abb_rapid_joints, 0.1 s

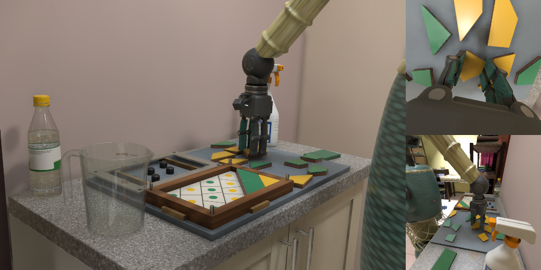R joints 153 -4 13 112 -3 -41 111, 665 -82 50, 0 1 -100, 100 -10 0, 43. Torso joints 477. Camera -199 655 339, 81 -54 -23, -54 -84 3
MoveAbsJ [153.1,-3.9,13.1,112.1,-2.8,-40.7,111.0], vmax, fine, tool0;
g_MoveTo 42.9;
Set_torso [477.0];

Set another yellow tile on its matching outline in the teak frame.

MoveAbsJ [155.5,-2.7,15.4,112.1,-4.7,-43.5,108.0], vmax, fine, tool0;
g_MoveTo 33.1;
Set_torso [478.5];
